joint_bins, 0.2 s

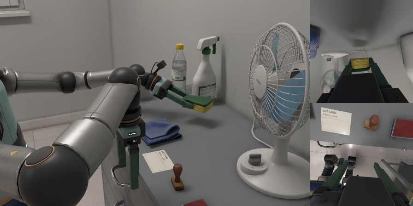R joints 118 60 -101 117 -71 96 -123, 365 -250 63, -1 0 -100, 1 -100 0, 80. L joints 71 26 -61 70 75 -35 172, 698 42 71, 68 -63 -38, 68 73 0, 46. Torso joints 176. Camera 193 -833 513, 35 84 -40, 92 -39 -1

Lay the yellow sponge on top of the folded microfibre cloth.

128 128 128 128 128 128 128 254 93 126 178 168 98 93 129 143 129
